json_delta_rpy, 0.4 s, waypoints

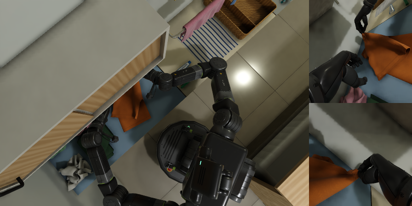R 572 -296 85, 50 -7 -87, 86 -13 50, 0, tips 15 49 120, 18 59 126, 4 55 125, -13 50 122, -28 52 109. L 607 -27 84, 18 -18 -97, -17 96 -21, 45, tips 14 -17 124, 21 -77 125, 4 -76 125, -13 -77 122, -27 -79 110. Base. Camera 339 -58 1179, 5 -11 -99, -90 -43 0

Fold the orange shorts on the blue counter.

{"right": {"position": {"x": -7.6, "y": -21.3, "z": -8.0}, "rotation": {"roll": -0.6, "pitch": -2.0, "yaw": -0.9}, "thumb": {"thumb_x": 3.6, "thumb_y": 17.6, "thumb_z": -9.2}, "index": {"index_x": 1.2, "index_y": -19.4, "index_z": -7.8}, "middle": {"middle_x": 1.2, "middle_y": -6.8, "middle_z": -3.3}, "ring": {"ring_x": 0.0, "ring_y": -0.1, "ring_z": 0.0}, "little": {"little_x": 0.2, "little_y": 0.8, "little_z": 0.0}}, "left": {"position": {"x": -0.4, "y": 0.5, "z": 0.2}, "rotation": {"roll": 0.1, "pitch": 0.1, "yaw": 0.1}, "thumb": {"thumb_x": 0.1, "thumb_y": 0.2, "thumb_z": 0.0}, "index": {"index_x": 0.0, "index_y": -0.1, "index_z": 0.0}, "middle": {"middle_x": 0.0, "middle_y": -0.1, "middle_z": 0.0}, "ring": {"ring_x": 0.1, "ring_y": 0.4, "ring_z": 0.0}, "little": {"little_x": 0.1, "little_y": 0.0, "little_z": 0.0}}, "base": {"forward": 0.1, "left": 0.2, "turn_left": 0.1}}
